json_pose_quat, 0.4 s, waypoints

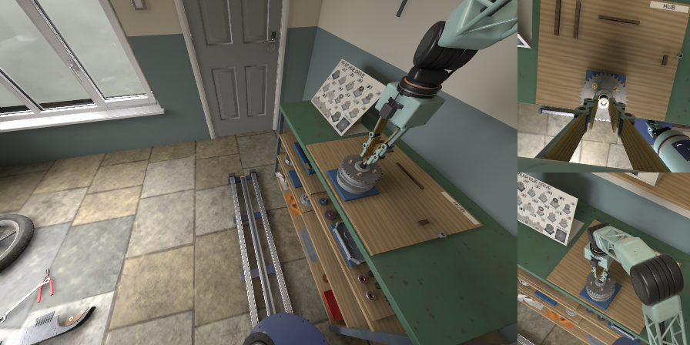R 637 399 191, 0 0 -100, -40 -92 0, 27. Camera 25 272 647, 38 52 -77, 81 -59 0
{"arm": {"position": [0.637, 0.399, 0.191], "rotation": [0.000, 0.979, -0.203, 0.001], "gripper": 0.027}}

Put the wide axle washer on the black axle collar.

{"arm": {"position": [0.637, 0.399, 0.173], "gripper": 0.023}}
